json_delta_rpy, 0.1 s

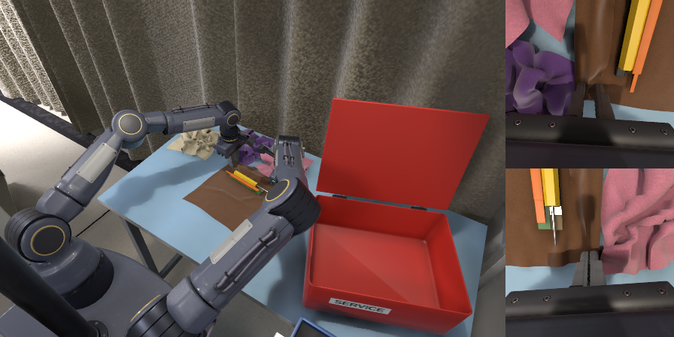R 653 -136 30, 17 13 -98, 98 0 17, 1. L 670 72 16, 3 -4 -100, -99 10 -4, 14. Base. Camera -18 -448 868, 59 37 -72, 54 -84 0

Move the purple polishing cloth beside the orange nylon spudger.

{"right": {"grip": 0.00}, "left": {"position": {"x": -0.8, "y": -0.3, "z": 0.1}, "grip": 0.10}}
